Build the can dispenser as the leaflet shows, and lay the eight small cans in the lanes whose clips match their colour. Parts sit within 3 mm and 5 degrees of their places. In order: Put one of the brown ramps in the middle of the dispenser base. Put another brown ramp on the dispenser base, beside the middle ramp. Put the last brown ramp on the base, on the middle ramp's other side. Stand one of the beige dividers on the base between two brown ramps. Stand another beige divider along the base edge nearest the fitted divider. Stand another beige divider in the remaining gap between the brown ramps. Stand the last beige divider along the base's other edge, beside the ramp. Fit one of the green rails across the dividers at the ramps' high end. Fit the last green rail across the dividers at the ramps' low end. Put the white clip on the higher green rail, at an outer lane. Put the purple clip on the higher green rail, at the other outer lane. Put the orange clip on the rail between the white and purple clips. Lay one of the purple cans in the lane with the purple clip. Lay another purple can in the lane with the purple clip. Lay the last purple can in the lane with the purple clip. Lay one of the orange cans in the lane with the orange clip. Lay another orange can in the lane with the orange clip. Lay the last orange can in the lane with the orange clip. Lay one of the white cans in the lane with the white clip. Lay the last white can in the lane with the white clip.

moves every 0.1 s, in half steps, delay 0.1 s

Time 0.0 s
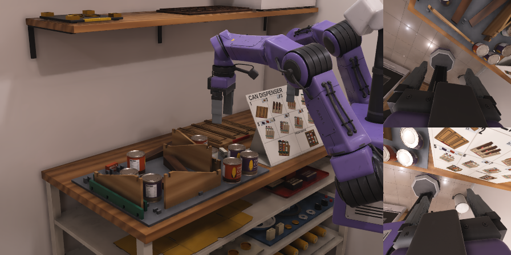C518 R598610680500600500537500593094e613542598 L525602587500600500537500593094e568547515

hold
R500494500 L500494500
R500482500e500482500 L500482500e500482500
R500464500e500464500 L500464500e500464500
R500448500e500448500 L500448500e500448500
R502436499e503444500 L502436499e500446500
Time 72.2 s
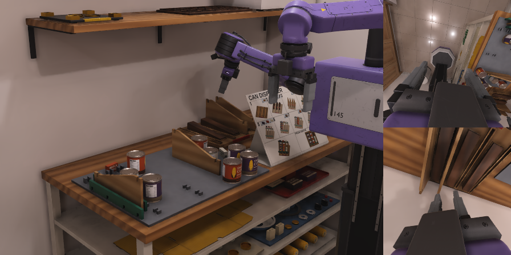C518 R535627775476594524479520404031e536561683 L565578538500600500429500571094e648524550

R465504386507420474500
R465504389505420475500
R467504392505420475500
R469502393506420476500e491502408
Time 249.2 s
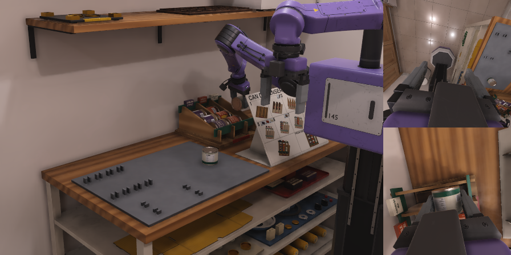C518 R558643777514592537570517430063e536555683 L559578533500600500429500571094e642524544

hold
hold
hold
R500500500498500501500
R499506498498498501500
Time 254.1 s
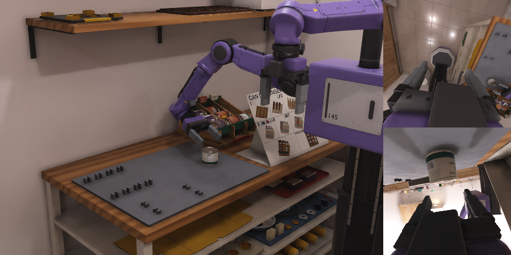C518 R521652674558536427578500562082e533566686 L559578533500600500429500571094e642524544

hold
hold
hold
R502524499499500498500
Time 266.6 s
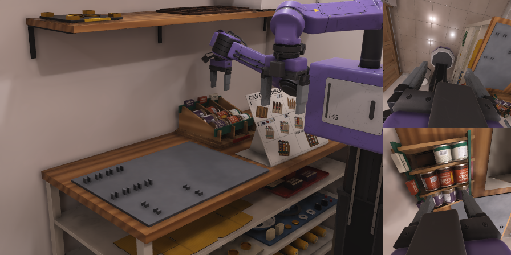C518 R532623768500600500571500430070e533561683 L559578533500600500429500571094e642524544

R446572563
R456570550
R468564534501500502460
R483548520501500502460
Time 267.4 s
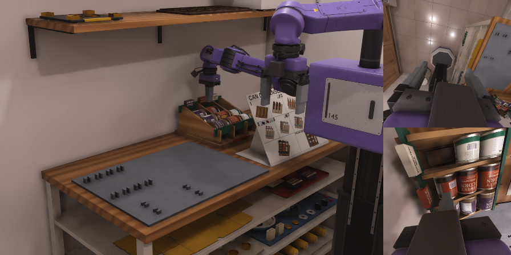C518 R521641780500600500571500430000e541577699 L559578533500600500429500571094e642524544

hold
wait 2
R500510500
R500522500
R500532500
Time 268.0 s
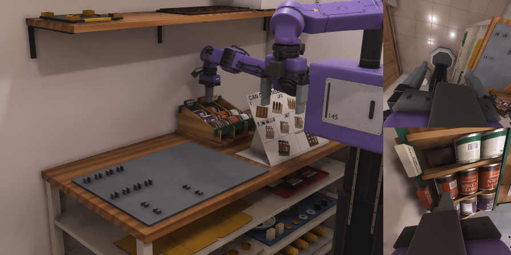C518 R521642780500600500571500430000e541577699 L559578533500600500429500571094e642524544

R500532500
R500530500
R500528500
hold
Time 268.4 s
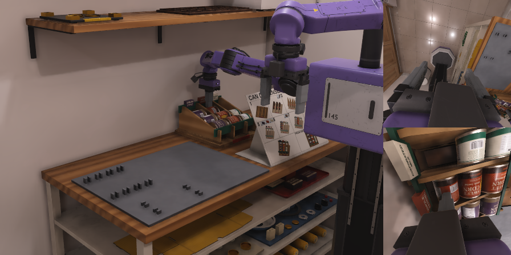C518 R521647780500600500571500430000e541579699 L559578533500600500429500571094e642524544

hold
R505508503
R509508508
hold
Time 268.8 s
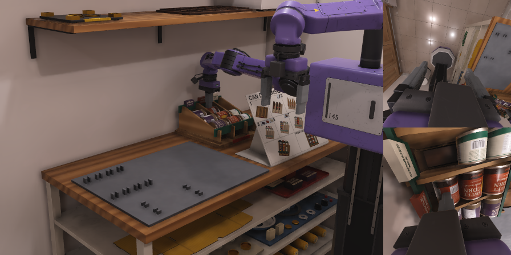C518 R521648780500600500571500430000e541579700 L559578533500600500429500571094e642524544

R508506506
R507500505
R504490505
R503466503
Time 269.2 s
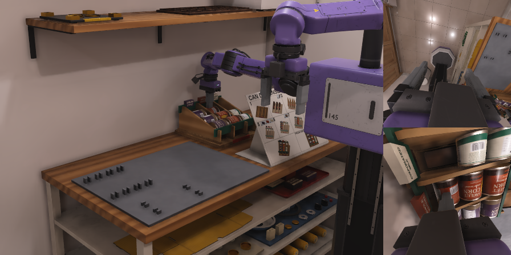C518 R522648780500600500571500430000e542580700 L559578533500600500429500571094e642524544

R500438500
R508404491
R516382479
R532386460
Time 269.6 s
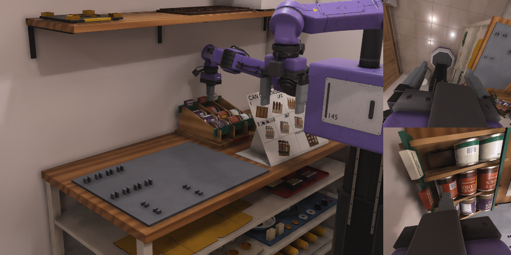C518 R523637780500600500571500430000e541577699 L559578533500600500429500571094e642524544

R547404440500500500540e458432428
R555434425500500500540
R557456421499500498540
R547474435499500498530
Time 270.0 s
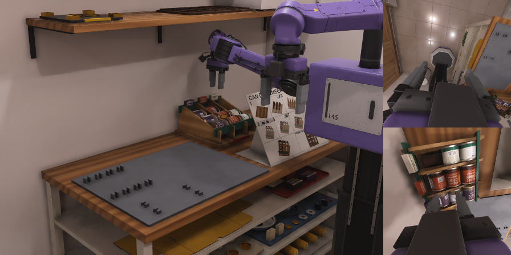C518 R531621771499600501571501430052e535566688 L559578533500600500429500571094e642524544

R534484453
R519492476
hold
hold
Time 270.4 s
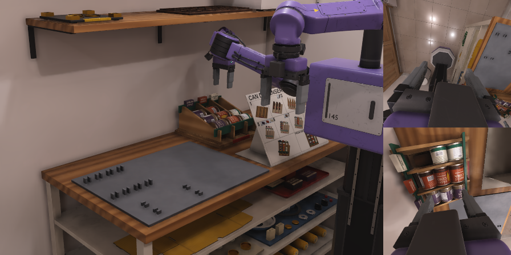C518 R536618763499600501571501430070e531560679 L559578533500600500429500571094e642524544

hold
hold
R502498499
hold
hold
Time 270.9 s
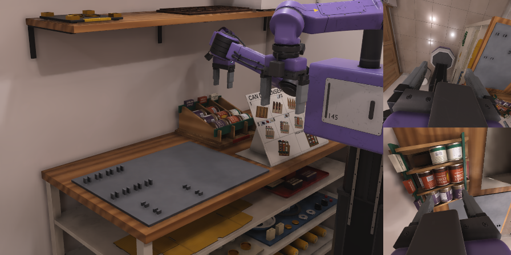C518 R536618763500600500571500430070e531560679 L559578533500600500429500571094e642524544

hold
hold
hold
hold
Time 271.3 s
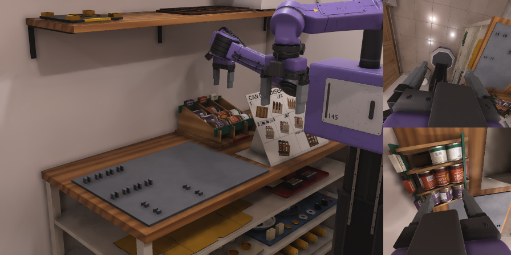C518 R536618763500600500571500430070e531560679 L559578533500600500429500571094e642524544

hold
hold
hold
hold
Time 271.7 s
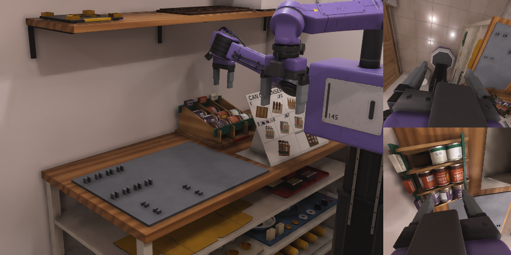C518 R536618763500600500571500430070e531560679 L559578533500600500429500571094e642524544

done
